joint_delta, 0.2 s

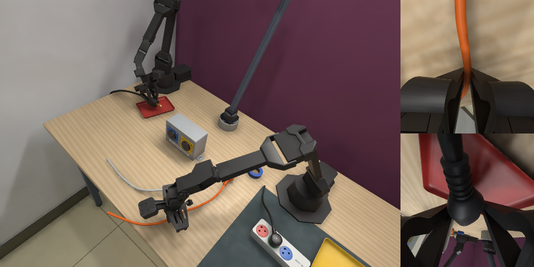R joints 14 -15 153 51 47 -137, 233 -307 47, -2 58 -81, -91 -34 -22, 38. L joints 29 35 79 -1 57 9, 522 213 15, 15 -6 -99, 35 94 -1, 5. Camera 729 463 778, -53 -46 -72, -74 67 12

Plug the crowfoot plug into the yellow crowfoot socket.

R532537435484517575490 L500500500500500500495
